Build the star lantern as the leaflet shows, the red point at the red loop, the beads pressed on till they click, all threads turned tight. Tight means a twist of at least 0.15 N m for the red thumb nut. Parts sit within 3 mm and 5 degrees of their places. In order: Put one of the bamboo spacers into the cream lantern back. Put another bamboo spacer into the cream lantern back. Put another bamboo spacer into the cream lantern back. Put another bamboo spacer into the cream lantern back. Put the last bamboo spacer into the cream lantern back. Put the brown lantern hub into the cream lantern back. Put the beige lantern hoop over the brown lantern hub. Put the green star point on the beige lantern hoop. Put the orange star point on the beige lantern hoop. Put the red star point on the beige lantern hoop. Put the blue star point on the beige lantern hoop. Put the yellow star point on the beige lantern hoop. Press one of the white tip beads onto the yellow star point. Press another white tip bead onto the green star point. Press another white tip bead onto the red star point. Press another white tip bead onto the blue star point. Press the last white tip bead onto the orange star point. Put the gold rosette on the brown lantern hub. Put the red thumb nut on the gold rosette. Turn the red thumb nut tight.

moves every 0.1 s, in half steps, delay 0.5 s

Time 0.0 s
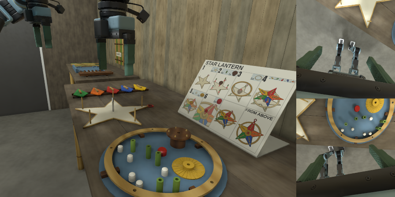C518 R480521370500600501570501428110e474454294 L404508426501600500570499428110e347470476

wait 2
R503500497
R506498492500502498500
R511498485500504498500
R515496478499506496500e491498481
R520496473499508496500e486496477
R521496468501510496500e485498473
R524496463501512496500e486502468
R527496457499512494500e485502464
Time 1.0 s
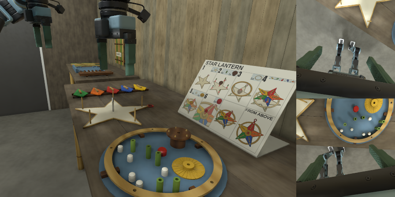C518 R481521369501600501569500428110e474454293 L404508426501600500570499428110e347470476

R528498452499512494500e485506462
R527498448499514494500e482508457
R527500442499516496500e479510456
R525502441501516496500e480516451
